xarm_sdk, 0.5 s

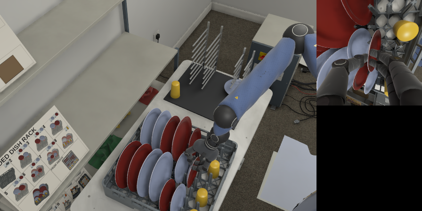R 590 204 908, 21 24 -95, -80 -52 -31, 0, tips 0 -12 175, 15 8 178, -15 9 177. Base. Camera -47 712 2219, 59 -30 -75, -47 -88 -1
arm.set_servo_cartesian([590.4, 204.5, 907.7, -161.8, 4.9, -55.3])
arm.set_gripper_position(0)
arm.move_thumb(0.0, -11.5, 175.1)
arm.move_index(15.2, 8.0, 177.5)
arm.move_middle(-15.2, 8.8, 177.3)
base.move(0.0, 0.0, 0.0)

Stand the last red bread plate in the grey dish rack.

arm.set_servo_cartesian([590.6, 202.7, 906.5, -161.8, 5.0, -55.3])
arm.move_thumb(0.0, 11.1, 163.3)
arm.move_index(15.2, -11.5, 168.0)
arm.move_middle(-15.2, -11.2, 167.3)
